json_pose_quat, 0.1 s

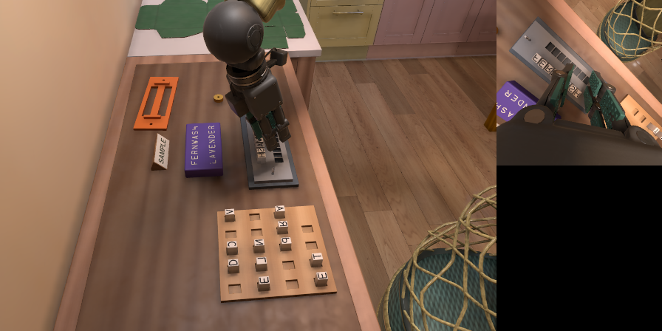R 677 34 87, -26 -23 -94, -66 75 0, 30. Camera 630 606 555, 11 -71 -70, -99 -16 1
{"arm": {"position": [0.677, 0.034, 0.087], "rotation": [0.162, 0.345, -0.922, 0.062], "gripper": 0.030}}

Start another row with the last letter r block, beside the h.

{"arm": {"position": [0.660, 0.079, 0.088], "rotation": [0.172, 0.108, -0.979, 0.016]}}
